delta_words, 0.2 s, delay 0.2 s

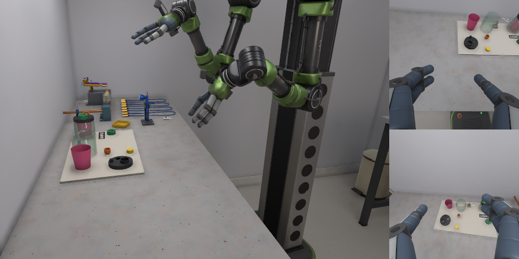R -182 38 1032, -77 50 -40, -46 0 89, 103, tips 0 -60 146, 12 59 147, -12 59 147. L 11 257 852, -63 77 -13, -21 0 98, 76, tips 0 47 146, 12 -46 147, -12 -46 147. Base. Camera 1312, 1 33 94, 100 -3 0

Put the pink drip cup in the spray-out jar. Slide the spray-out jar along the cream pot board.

R left 1 away 1 close 1t500500500i500500500m500500500 L away 1 open 1t500500500i500500500m500500500 B587470464
